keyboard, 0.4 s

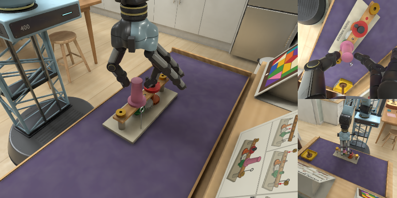R -22 321 449, 3 100 -1, 100 -3 -7, 40, tips 0 -33 176, 30 124 158, 0 30 178, -30 125 157. Camera 1277, 3 65 76, 100 -4 0

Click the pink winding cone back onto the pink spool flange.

> a9 r60 w6 z19 thumb 0 -11 1 middle 0 11 0
